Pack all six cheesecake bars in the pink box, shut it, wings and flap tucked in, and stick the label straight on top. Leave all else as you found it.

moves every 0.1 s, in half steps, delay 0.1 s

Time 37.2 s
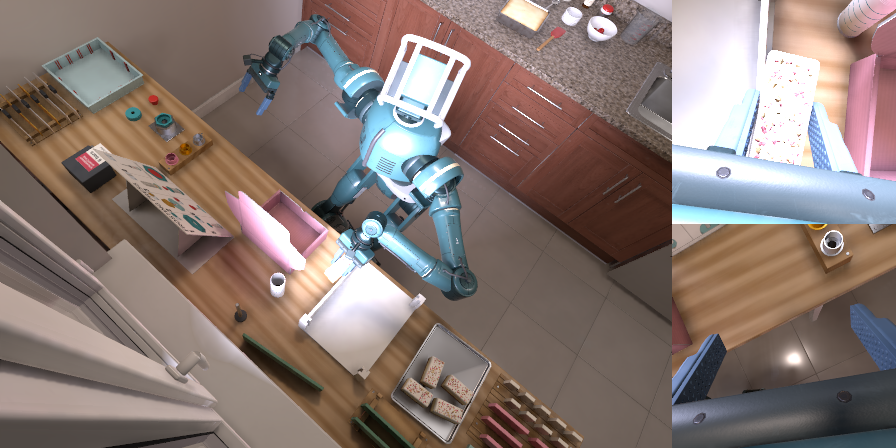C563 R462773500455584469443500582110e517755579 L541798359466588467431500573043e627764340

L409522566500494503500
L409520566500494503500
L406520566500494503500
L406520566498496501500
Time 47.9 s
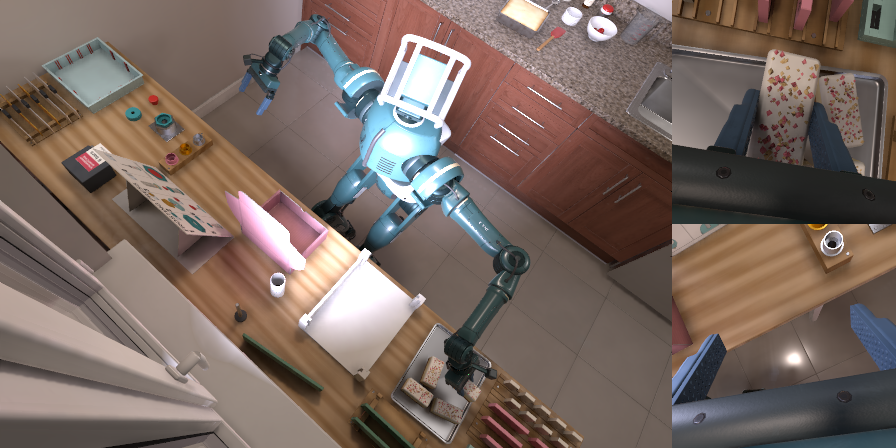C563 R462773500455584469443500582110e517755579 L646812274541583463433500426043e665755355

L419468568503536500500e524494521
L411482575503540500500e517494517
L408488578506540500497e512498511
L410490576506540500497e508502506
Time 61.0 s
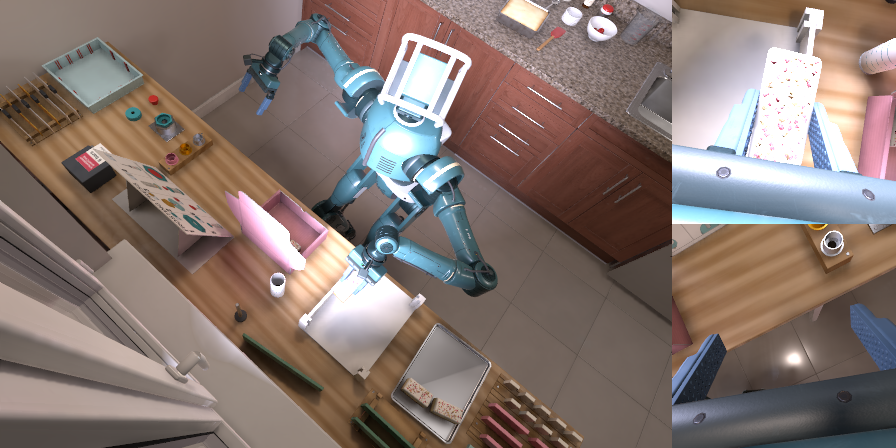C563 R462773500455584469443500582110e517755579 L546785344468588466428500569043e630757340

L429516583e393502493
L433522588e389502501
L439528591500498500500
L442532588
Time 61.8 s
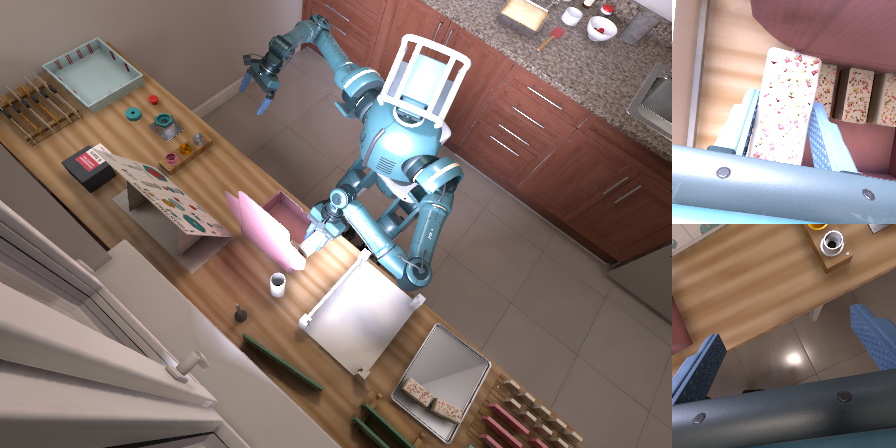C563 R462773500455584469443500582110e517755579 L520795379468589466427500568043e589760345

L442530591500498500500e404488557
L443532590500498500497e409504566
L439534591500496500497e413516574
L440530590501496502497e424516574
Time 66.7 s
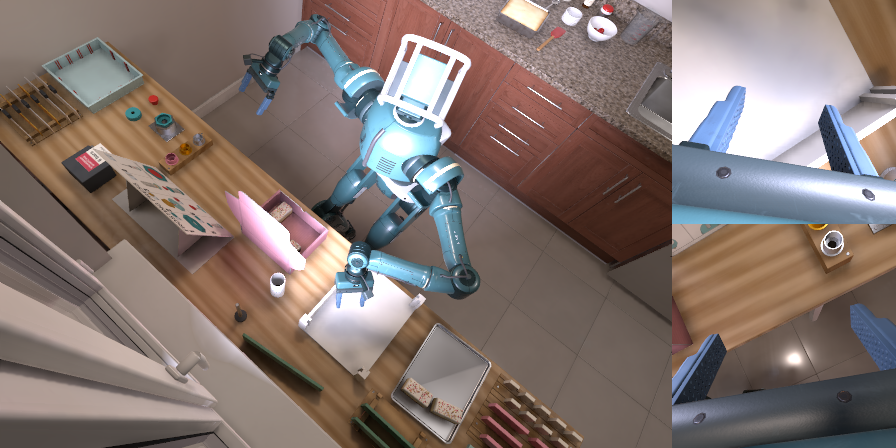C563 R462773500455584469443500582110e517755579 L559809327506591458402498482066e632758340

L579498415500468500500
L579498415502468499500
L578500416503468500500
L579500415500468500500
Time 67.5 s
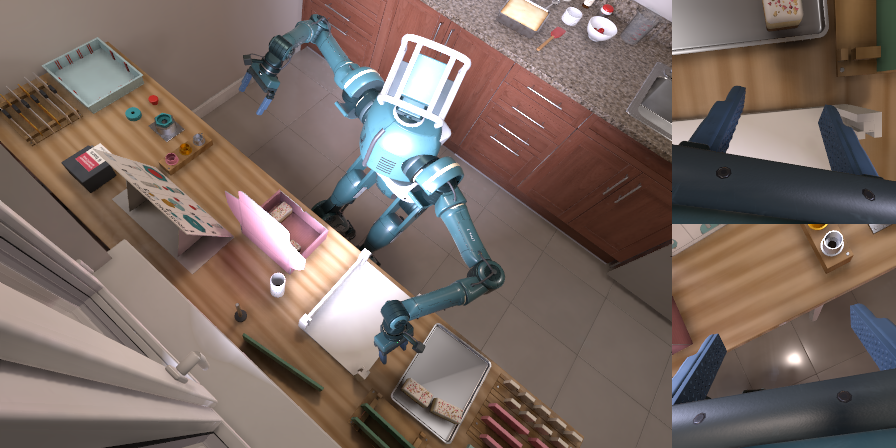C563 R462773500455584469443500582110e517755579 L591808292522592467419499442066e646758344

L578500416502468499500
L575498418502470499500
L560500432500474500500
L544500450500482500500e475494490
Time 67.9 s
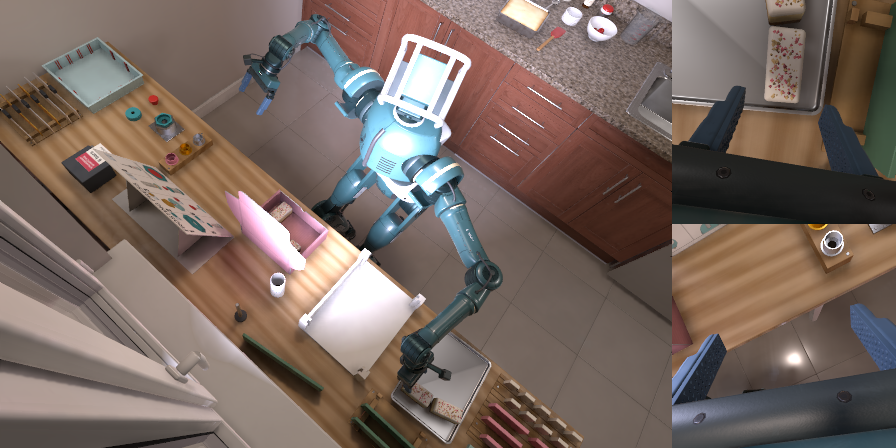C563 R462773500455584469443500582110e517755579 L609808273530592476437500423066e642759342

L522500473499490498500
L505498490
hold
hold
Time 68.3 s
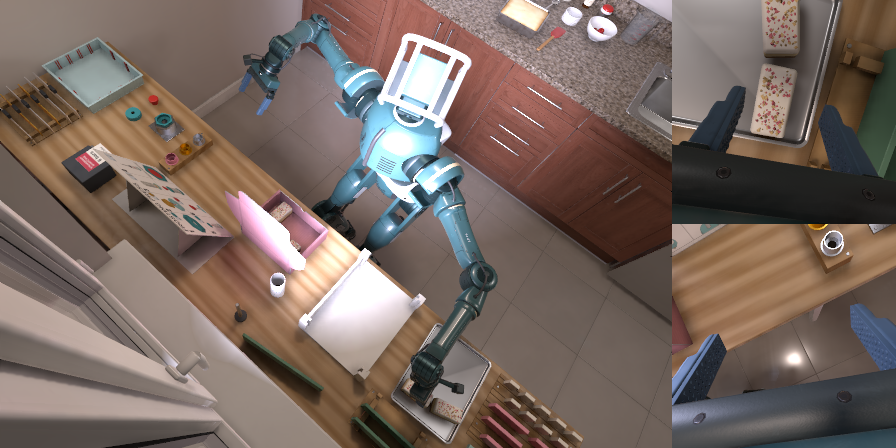C563 R462773500455584469443500582110e517755579 L614808268532592478442500419066e639758342

L501530504
L501560510
L502586509
L501588507501500502497
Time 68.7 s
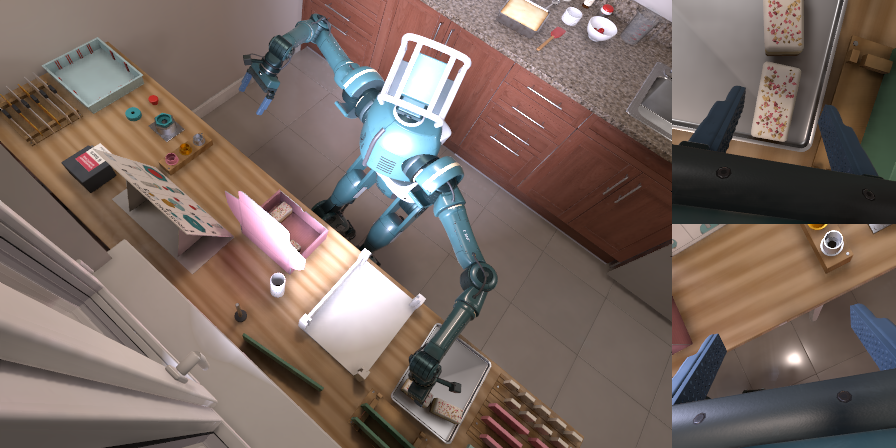C563 R462773500455584469443500582110e517755579 L614816269532592477442500419066e640760342

L501576504
L500556503498500501497
L498528501
L497508500500500500497
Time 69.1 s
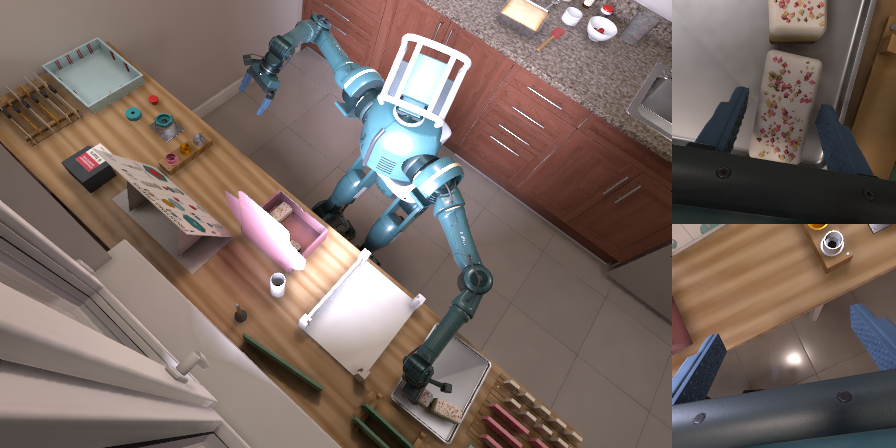C563 R462773500455584469443500582110e517755579 L614831270532592477442500419060e639764342

hold
L500500500501500502497
hold
L502502499500500500497
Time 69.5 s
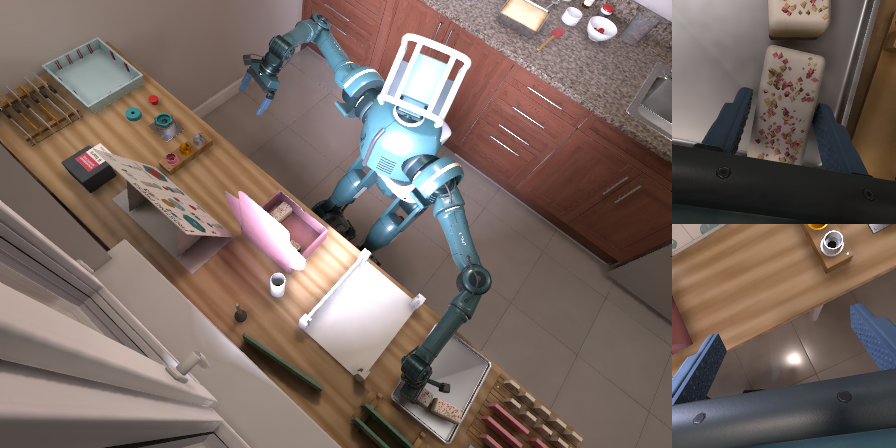C563 R462773500455584469443500582110e517755579 L614831270531592477442500419054e639764342

hold
L500500500500500500497
hold
L500500500500500500497
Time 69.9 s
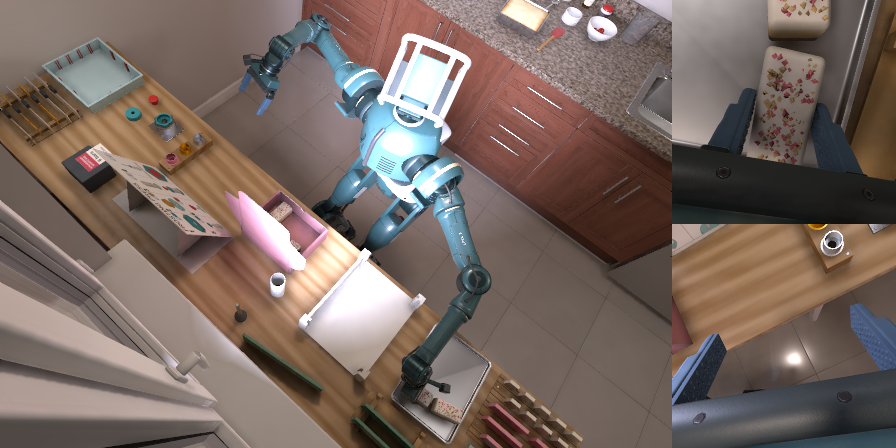C563 R462773500455584469443500582110e517755579 L614831270532592477442500419048e639764342

hold
L500500500500500500497
hold
L500500500500500500497
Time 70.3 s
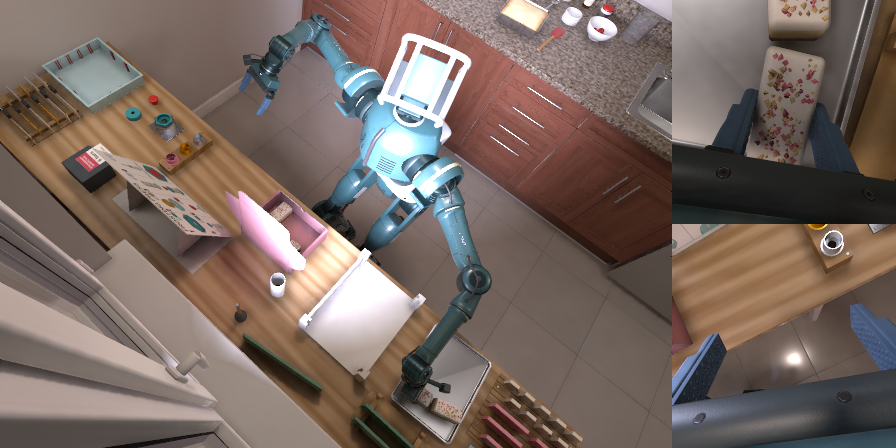C563 R462773500455584469443500582110e517755579 L614831270532592477442500419044e639764342

hold
L500500500500500500497
L500500500500500500497
L500500500500500500497
L500496500500500500497
L500470500500500500497
L498438501500500500497
L497408505500502500497
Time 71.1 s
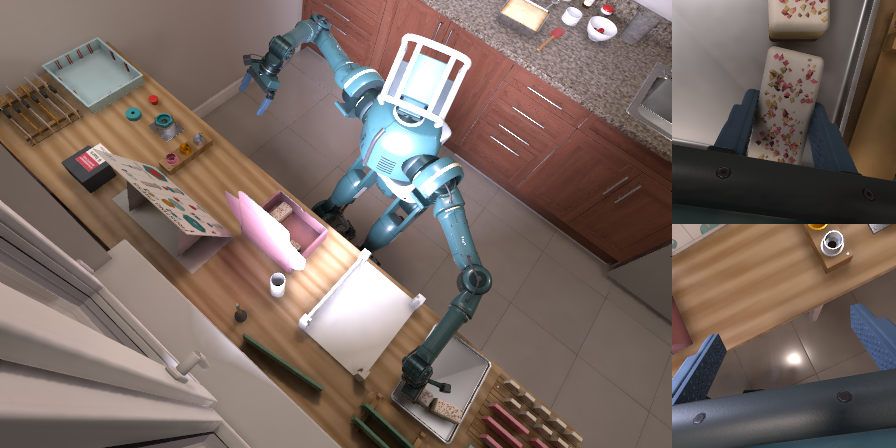C563 R462773500455584469443500582110e517755579 L614827270532592478442500419043e640762342

L492398515500508500497
L474418544500520500497
L458448577503530500497
L447472594506536500497
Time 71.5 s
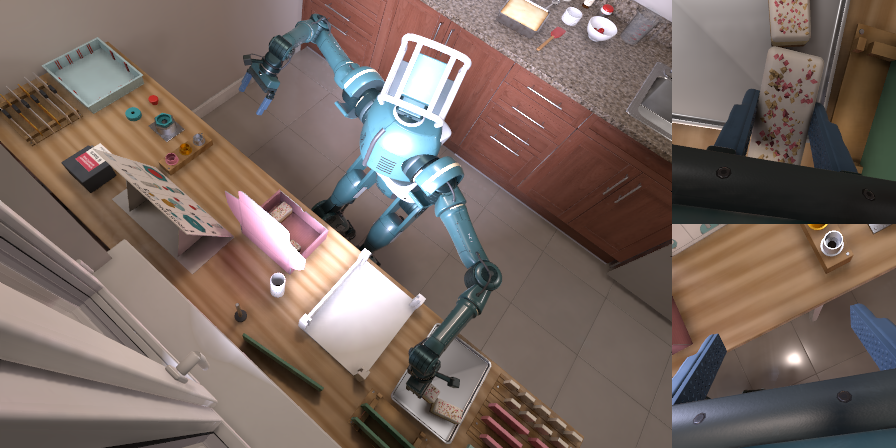C563 R462773500455584469443500582110e517755579 L611811274530592476436500423043e645759343

L445486601506538500497
L444492603507540502497
L444494603507540502497
L444494603507540502497
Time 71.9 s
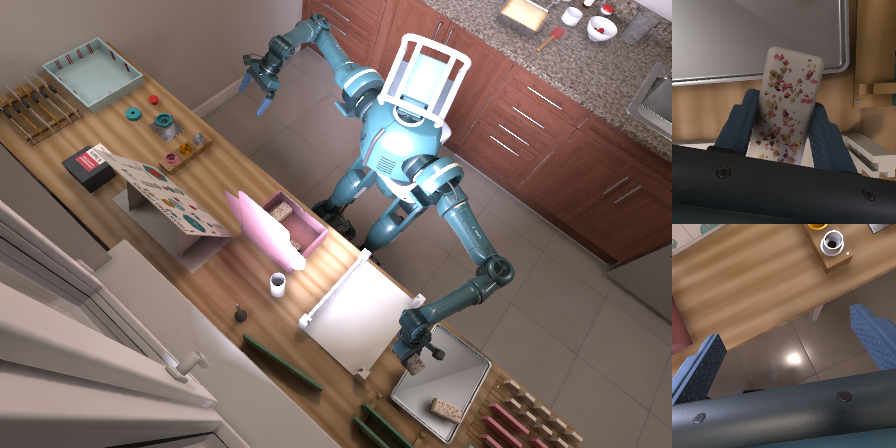C563 R462773500455584469443500582110e517755579 L599806297521594471416502446043e654757348

L444494603507540502497
L442494604507540502497
L442494604507540502497
L442494604507540502497
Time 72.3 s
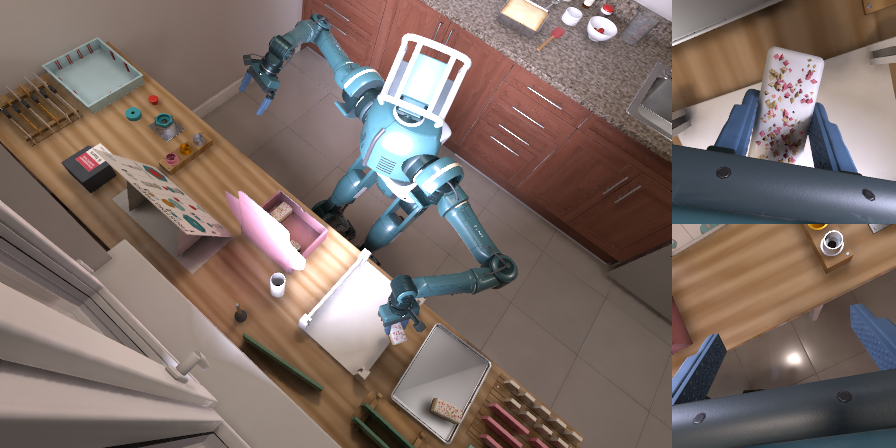C563 R462773500455584469443500582110e517755579 L587805318511595470404502473043e654757348

L444496603507540502497
Re502500499 L442496604507540502497e463496482
L441494605505538503497e451494477
L438494602504536502497e437496473
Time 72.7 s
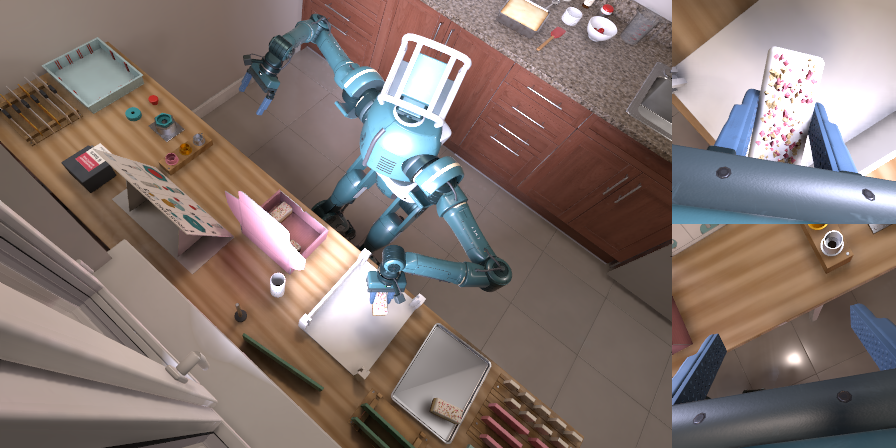C563 R462773500455584469443500582110e517755579 L577804337503596471400502498043e649757345

L434500598504536502497e420502472
L430502593503532503497e405502474
L424502593500530503497e391502479
L421504585500526503497e380500488
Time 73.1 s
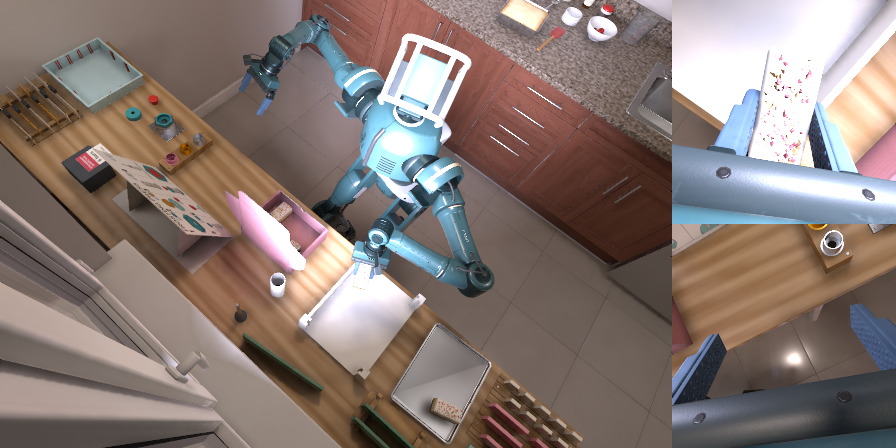C563 R462773500455584469443500582110e517755579 L563803358494596473403500523043e633757340

L415508582498524501497e371500496
L413510576497520503497
L411510575495518504497
L411512575495518504497
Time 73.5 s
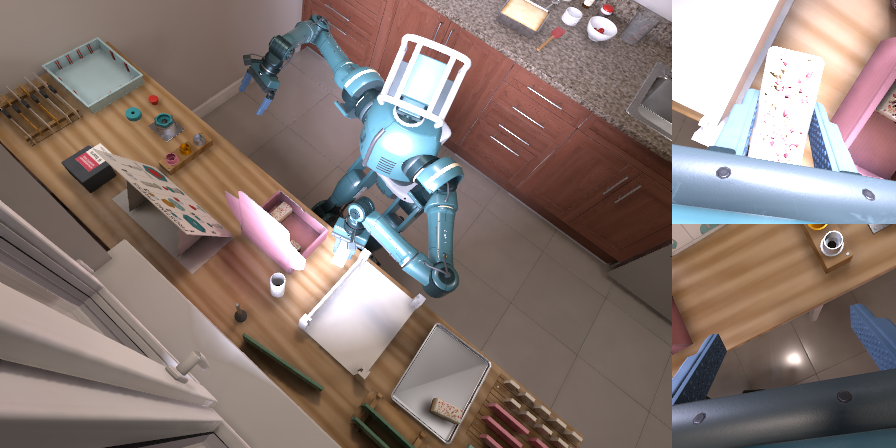C563 R462773500455584469443500582110e517755579 L543805377488595472409500541043e600758341

L411512575495520504497
L410512573495520504500
L410512573495518504500
L409510575495518504500e407496558
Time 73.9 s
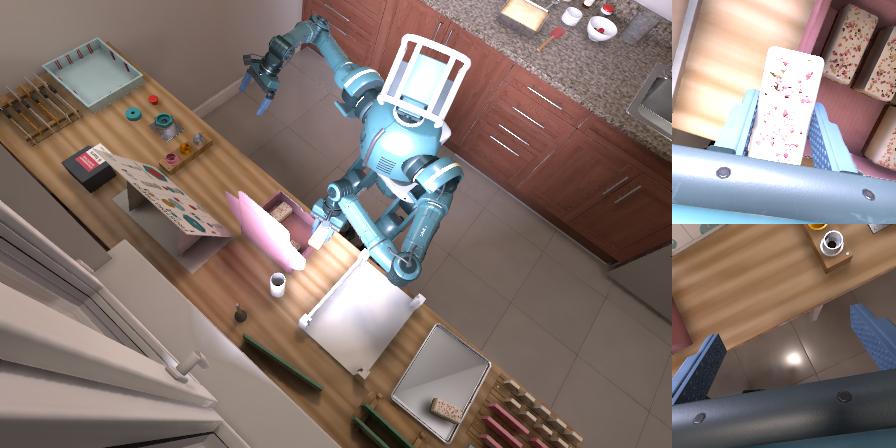C563 R462773500455584469443500582110e517755579 L527807391483594471415500552043e582759348

L413510571497518505500
L428508560497516505500
L449506542497510503500
L472502522498506501500
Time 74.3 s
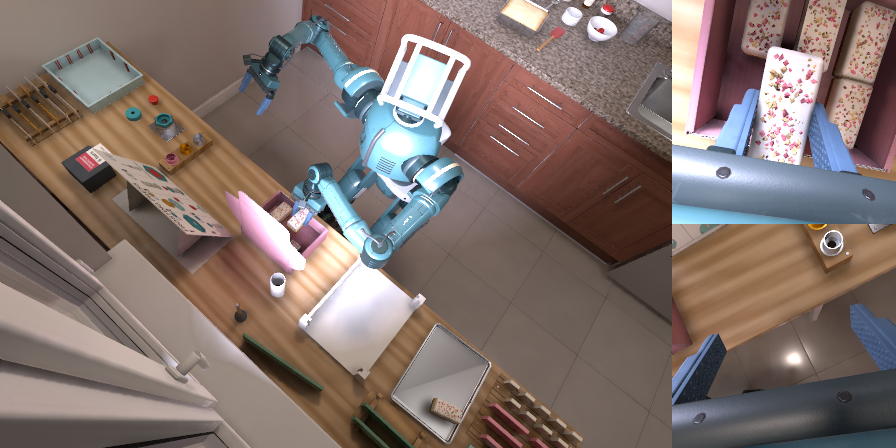C563 R462773500455584469443500582110e517756579 L509810406477593470422500562043e565759361

hold
hold
L502500499500500500497
L500504500
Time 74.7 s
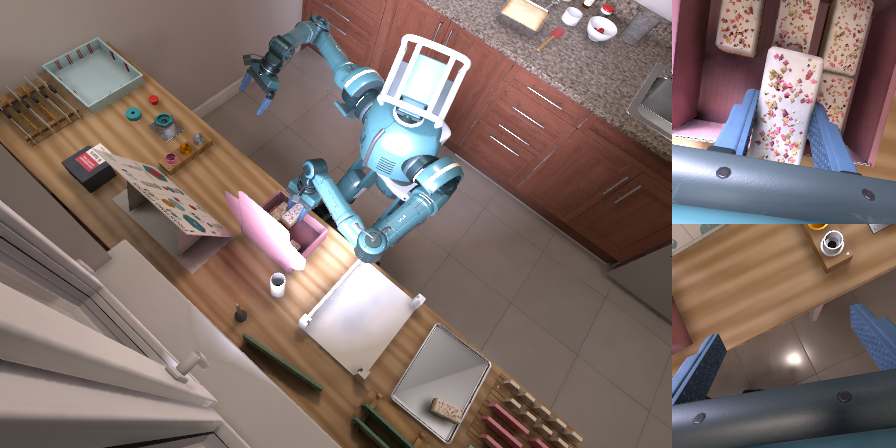C563 R462773500455584469443500582110e517756579 L506810409475592470424500564043e562759364

L500520503497500503500
L500540503495500504500
L500558506495500504500
L500566506495500504500
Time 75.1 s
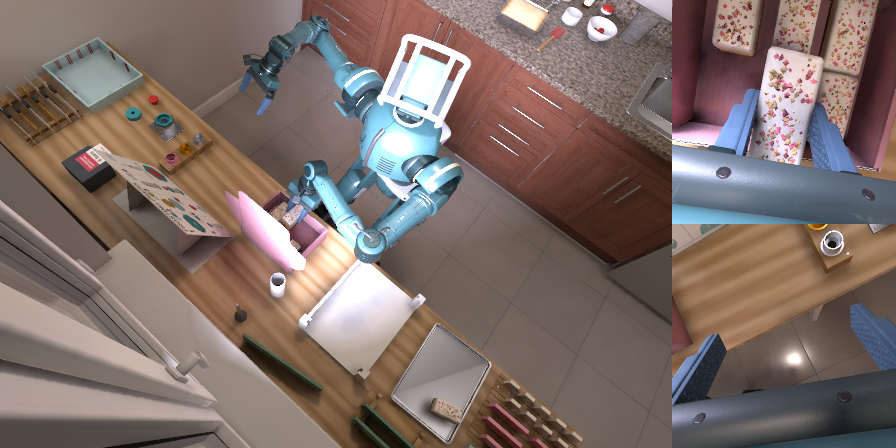C563 R462773500455584469443500582110e517756579 L506814409474591469424500565043e561761364

L501566504
L501562502
L497544497
L493526492501500502510
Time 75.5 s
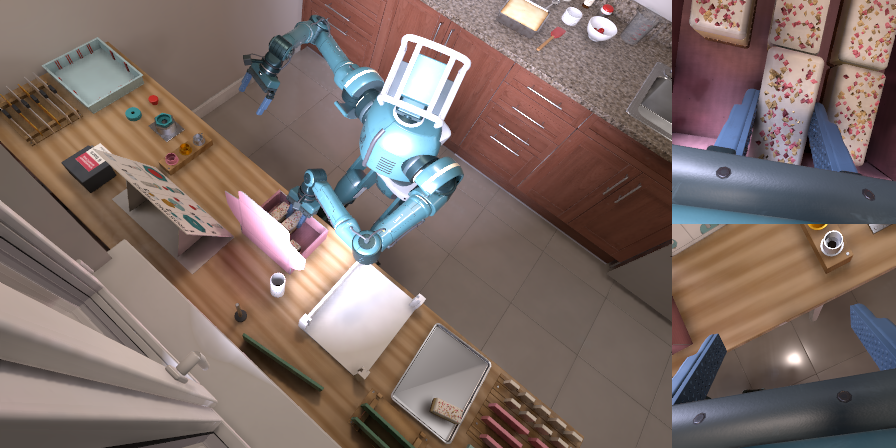C563 R462773500455584469443500582110e517756579 L506828410473590467424501565043e561769366

L495510494501500502509
hold
hold
hold
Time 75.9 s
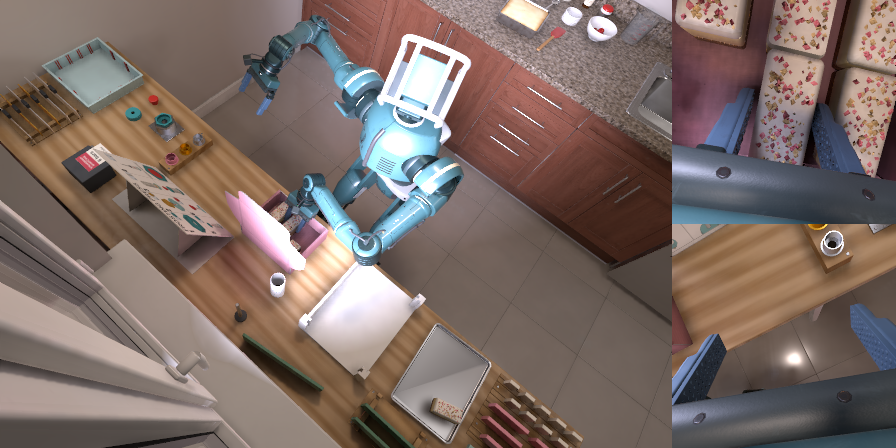C563 R462773500455584469443500582110e517756579 L505832409472590467424500565052e561770366

hold
L501474502
L505444503
L512418505499498498500
L523412496499496498514
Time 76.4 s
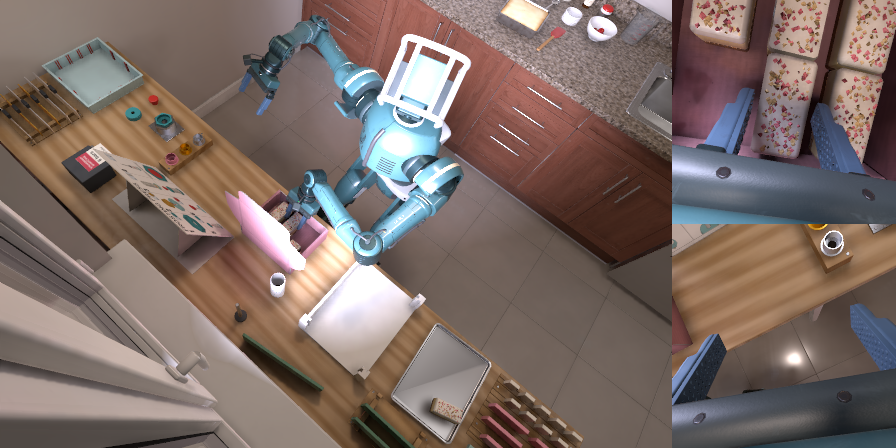C563 R462773500455584469443500582110e517756579 L506821409472590467423500564052e561766365

L541434464499490498500
L557464429497482500500e555476447
L566484408498478501500e574484438
L567492407497478500500e580490440
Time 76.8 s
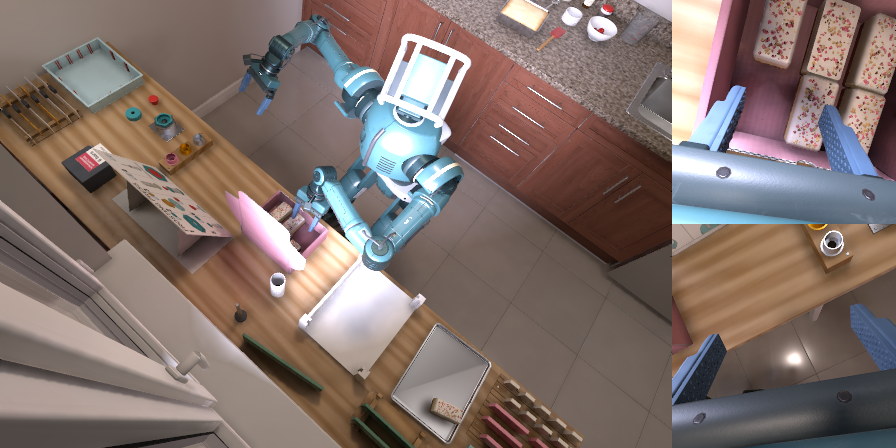C563 R462773500455584469443500582110e517755579 L517812397475590463417500556066e571760355

L567494404497478500500e589492444
L566492405497478500500e591494452
L567494404497478500500e596494458
L569494405497478500500e599490464
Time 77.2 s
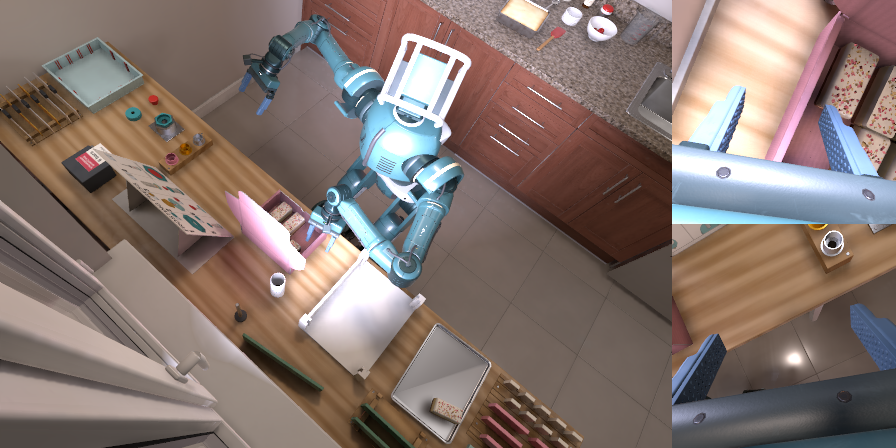C563 R462773500455584469443500582110e517755579 L531810377481589458409500542066e591758344

Re502502499 L569494405496478498500
L566492408497480500500
L567492407497478500500
L569494405497476500500
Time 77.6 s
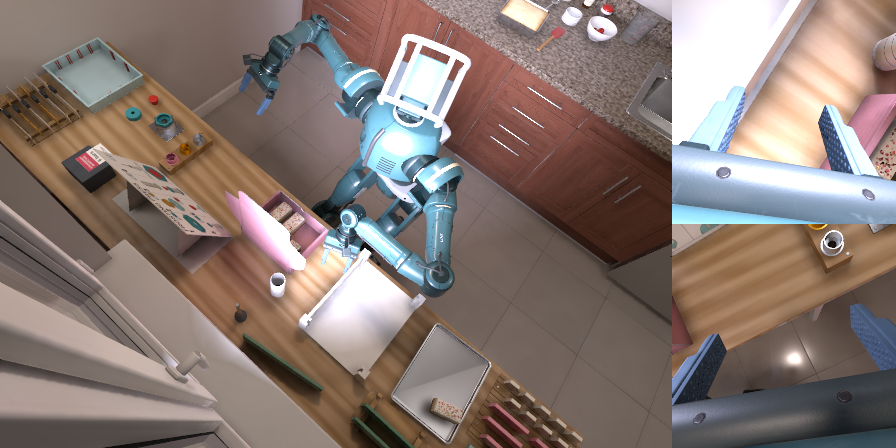C563 R462773500455584469443500582110e517755579 L545809357488588455404501527066e613757339

L570494407497474500500
L573496410497474500500
L577496412497472500500
L578496413497468500500
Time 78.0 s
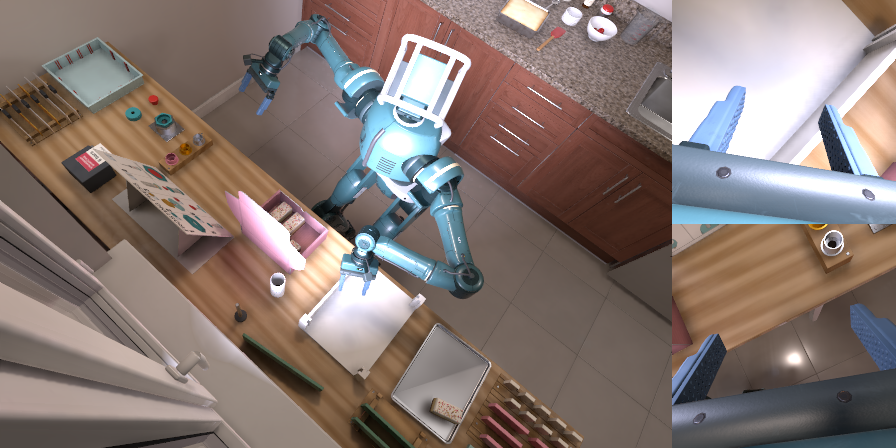C563 R462773500455584469443500582110e517755579 L559808340496588452401501511066e629757339

L579498417499466498500
L582500418500464500500
L585500421500464500500
L586500422500462500500
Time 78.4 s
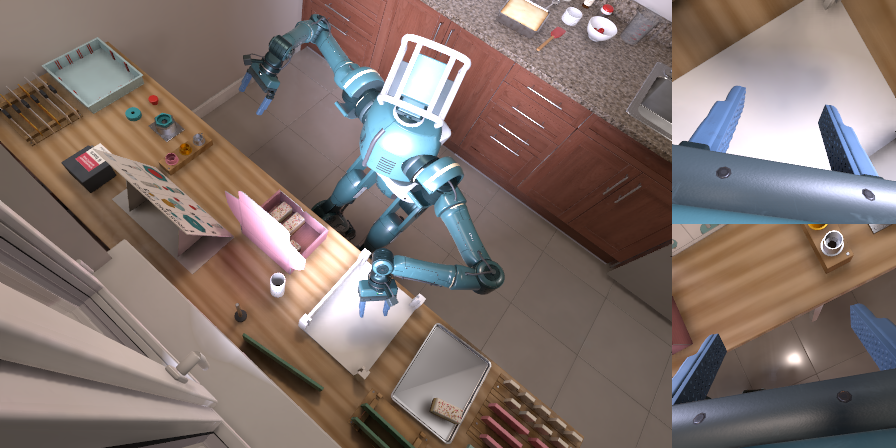C563 R462773500455584469443500582110e517755579 L578808320509588453402500482066e648757345

L586500422500462500500
L584500423499462498500
L586500422499462498500
L584500423498462501500
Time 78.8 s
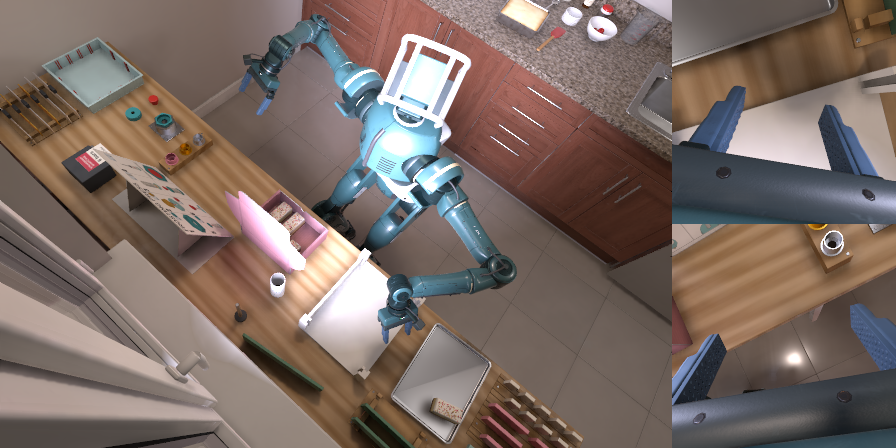C563 R462773500455584469443500582110e517755579 L596808304522588457410501456066e656757348

L586500422498462501500
L583500422500462500500
L583500422500462500500
L582500423500464500500
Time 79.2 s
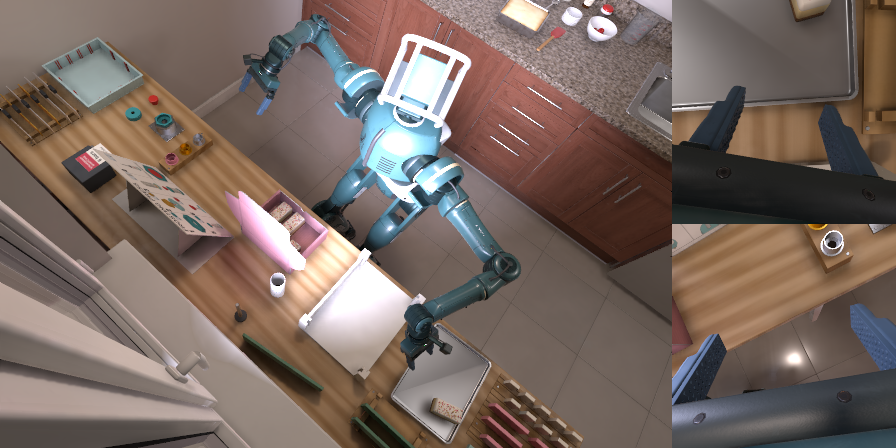C563 R462773500455584469443500582110e517755579 L612808289531588465424500435066e658757350

L583500425499464498500
L583500425499462498500
Re502500499 L582502423497462500500e462496480
L577502424498464501500e449496475
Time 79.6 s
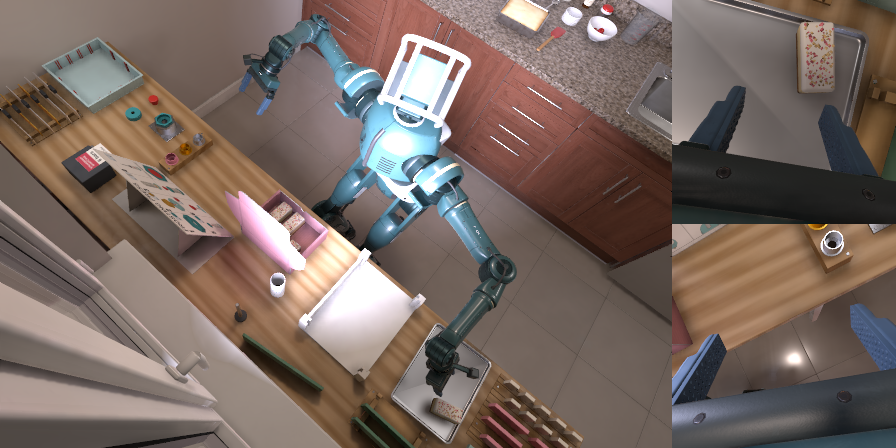C563 R462773500455584469443500582110e517755579 L632808272540588476448501415066e653757347

L565500438500470500500e445498474
L546502455499480498500e449504478
L521500476499490498500e471502488
Le489500494
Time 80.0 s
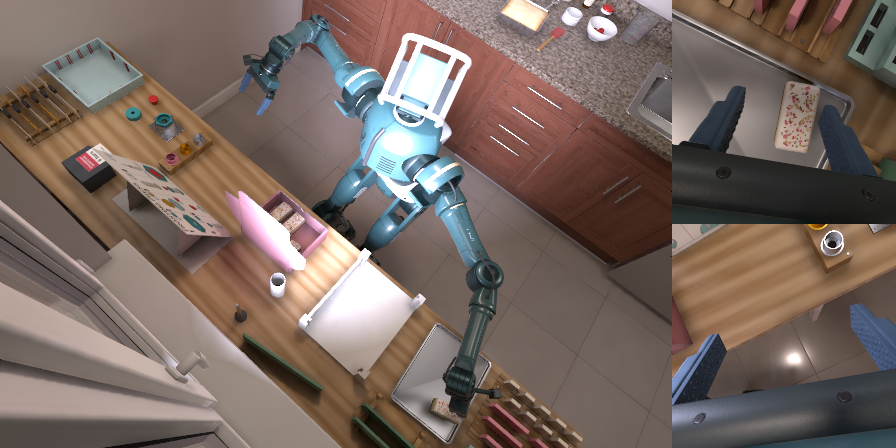C563 R462773500455584469443500582110e517755579 L643808262543589483462501407066e643757343

Re503498500 L497498497
hold
hold
B501500500
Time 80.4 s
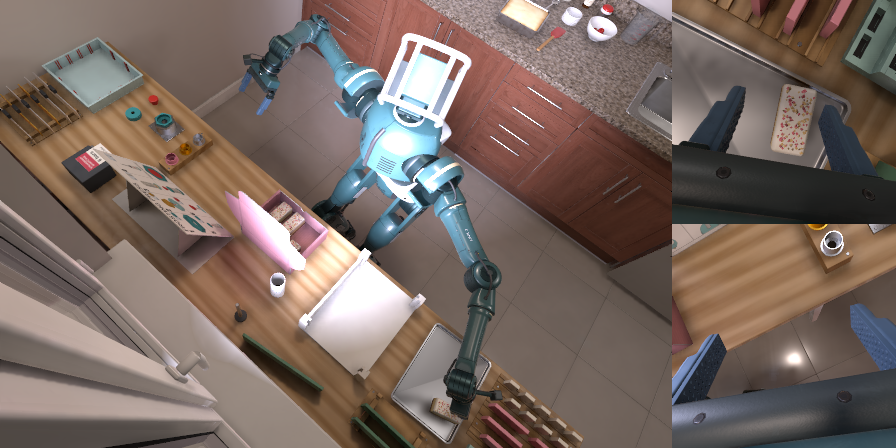C563 R462773500455584469443500582110e517755579 L643808262544588483462500407066e642757343

B508502499
B518504498
L499502498 B524505497
B519503498
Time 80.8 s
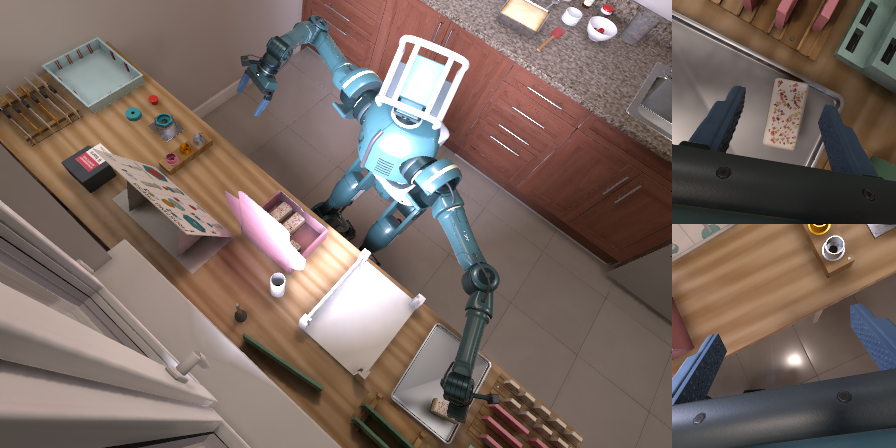C563 R458773496455584469444500583110e513755575 L637808257543588482462500408066e638757338

hold
hold
hold
hold
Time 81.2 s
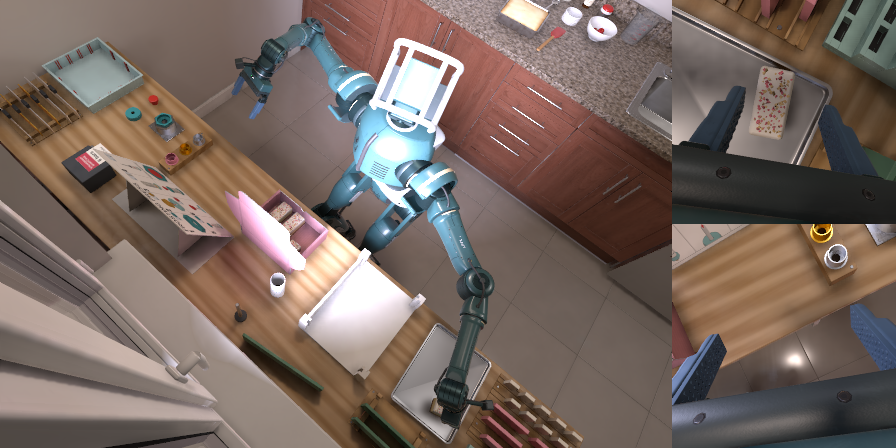C563 R457773495455584469444500583110e512755574 L636808256543588482462500408066e636757337

hold
hold
L500500500
hold
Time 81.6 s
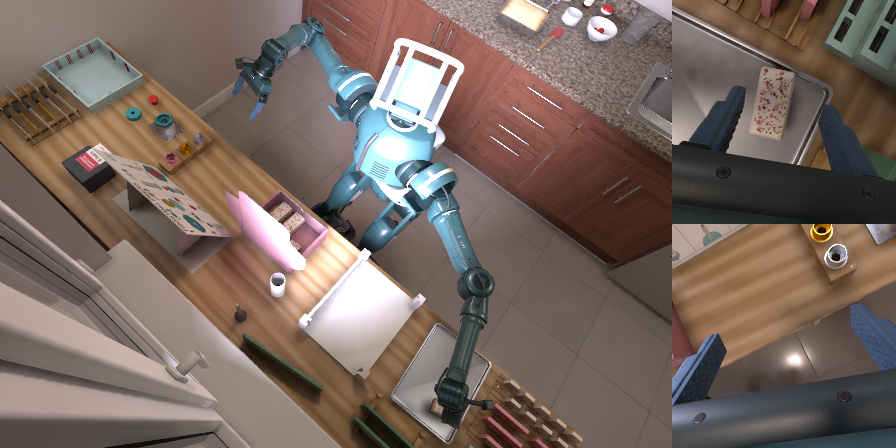C563 R457773495455584469444500583110e512755574 L636808256543588482462500408066e636757337

hold
hold
L504530505
L509562508
L509586508
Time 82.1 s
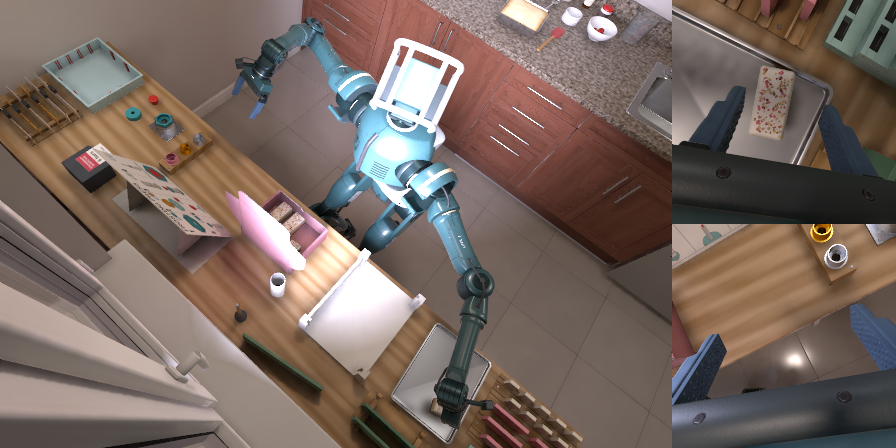C563 R457773495455584469444500583110e512755574 L636810256543588482462500408066e636758337

L505592506500500500497
L503576503500500500497
L501556502500500503497
L500528500500500503497
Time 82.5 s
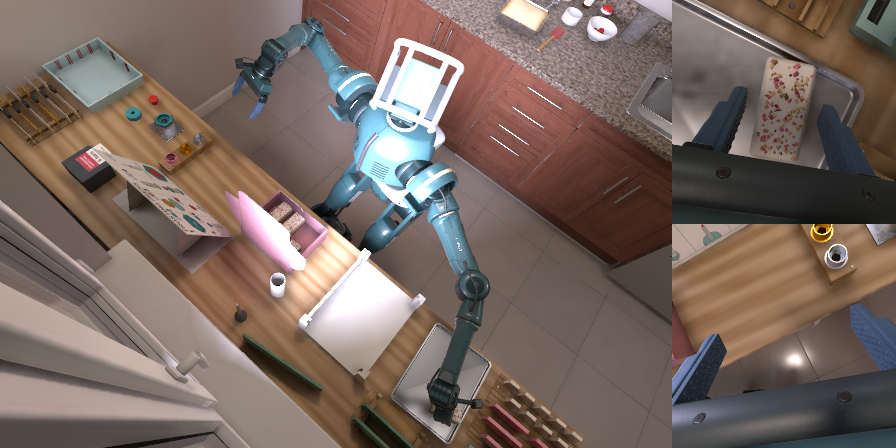C563 R457773495455584469444500583110e512755574 L637827257544588482462500408063e635762337

L498510501500500500497
L500500500500500500497
L500498500500500500497
L500500500500500500497
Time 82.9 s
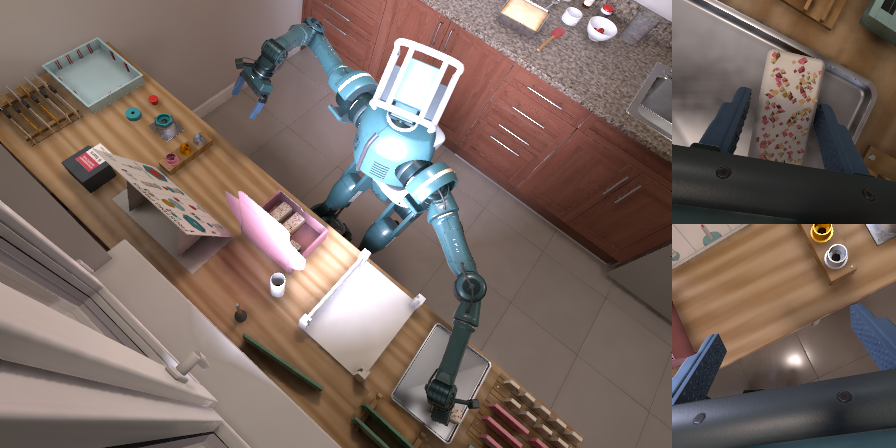C563 R457773495455584469444500583110e512755574 L637831257543588482462500408057e634763336

L500500500500500500497
L500500500500502500497
L500500500500500500497
L500500500500500500497
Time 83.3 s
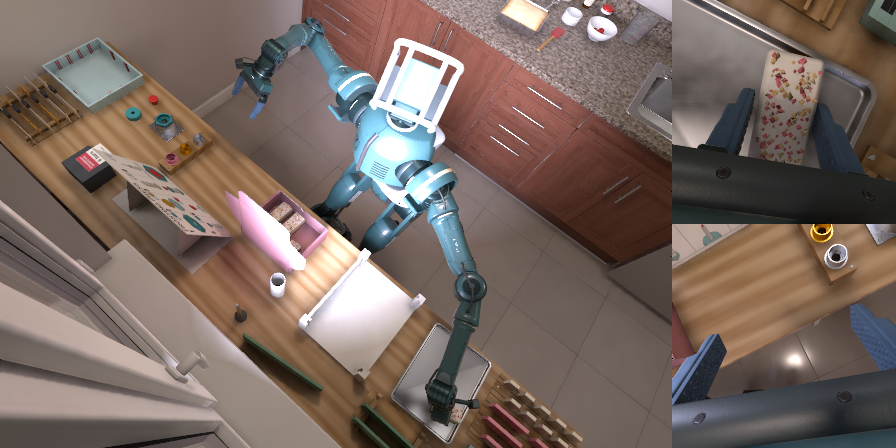C563 R457773495455584469444500583110e512755574 L637831257543588482461500408049e635763336

L499500498500500500497
L500500500500500500497
L500500500500500500497
L500500500500500500497
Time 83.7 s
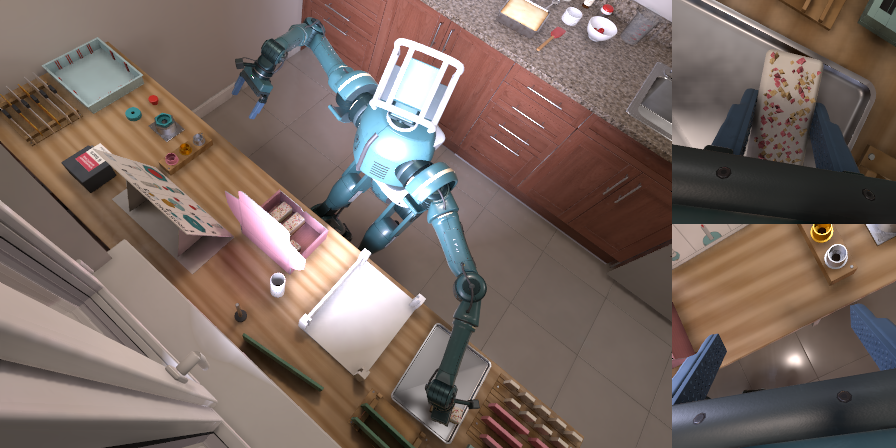C563 R457773495455584469444500583110e512755574 L637831257543588482462500408045e634763336

hold
L500500500500500500497
L500500500500500500497
L500500500500500500497
L500500500500500500497
L500500500500500500497
L500500500500500500497
L500500500500500500497
L500500500500500500497
L500496500500500500497
L500472500500500500497
L500440500500500500497
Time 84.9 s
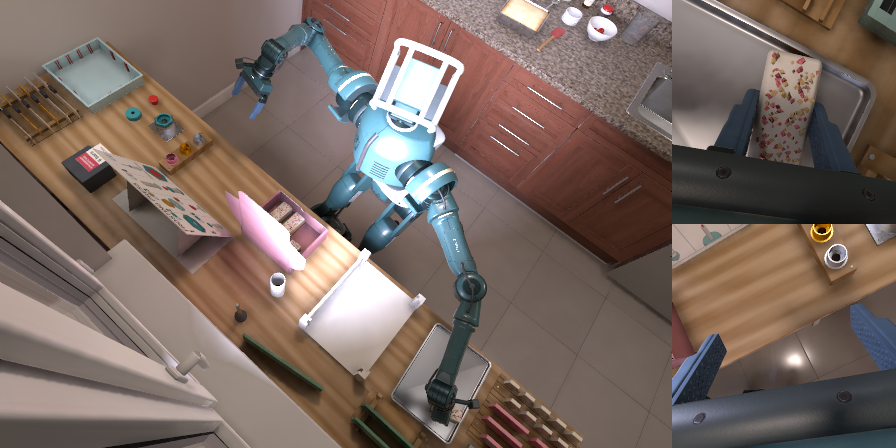C563 R457773495455584469444500583110e512755574 L637831257543588482461500408043e635763336

L494410502500502500497
L488398511499506498497
L465416533499516498500
L442450559500528500500
